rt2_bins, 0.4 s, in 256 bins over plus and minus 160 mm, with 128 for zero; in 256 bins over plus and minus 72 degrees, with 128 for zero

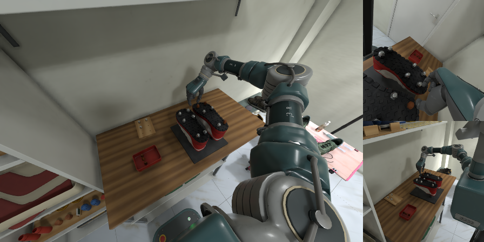R 539 -369 230, 0 1 -100, -2 100 1, 21, tips 14 22 124, 15 72 125, 6 44 73, -10 40 64, -22 39 57. Base. Head -30 49. Camera 121 -45 677, 57 -33 -76, -50 -87 0

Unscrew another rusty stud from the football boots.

0 129 111 120 128 128 130 200 128 128 128 128 128 128 128 128 129 128 128 129 128 128 129 128 128 128 128 128
